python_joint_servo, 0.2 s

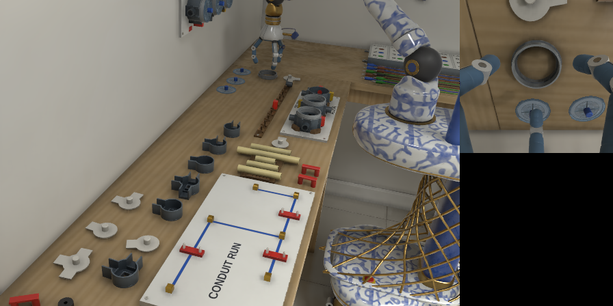R joints 38 49 26 66 -20 69 -73, 588 -240 64, 0 0 -100, 51 86 0, 90, tips 0 -53 146, 46 27 146, -45 26 147. Torso joints 490. Base. Camera 241 1546 655, 23 -84 -49, -96 -29 5
arm.servo_j([0.666, 0.848, 0.449, 1.160, -0.354, 1.210, -1.268])
arm.gripper.move(0.090)
arm.move_thumb(0.000, -0.053, 0.146)
arm.move_index(0.046, 0.027, 0.146)
arm.move_middle(-0.045, 0.026, 0.147)
torso.move(0.490)
base.move(0.000, 0.000, 0.000)

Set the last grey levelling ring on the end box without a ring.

arm.servo_j([0.663, 0.864, 0.440, 1.193, -0.363, 1.154, -1.256])
arm.move_thumb(0.000, -0.053, 0.147)
arm.move_middle(-0.046, 0.027, 0.147)
